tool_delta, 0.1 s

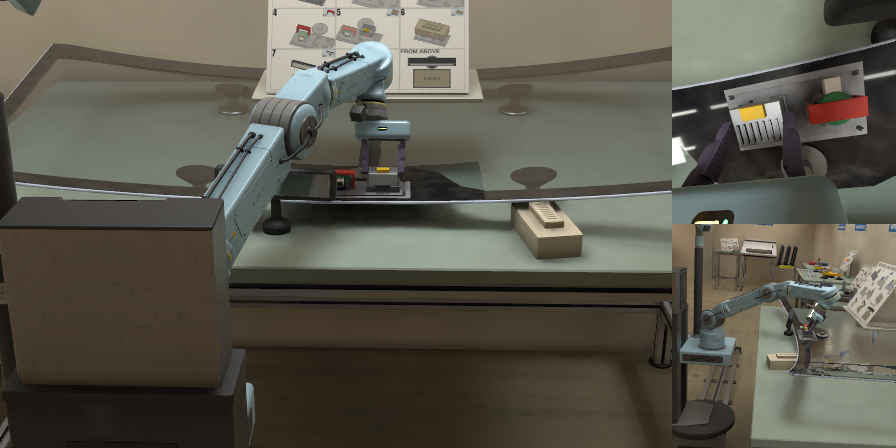R 52 685 1969, -4 88 -47, -100 -1 5, 55. Base. Camera 1632, -1 38 93, 100 1 0

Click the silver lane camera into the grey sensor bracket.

R498499505500500500491 B500500500
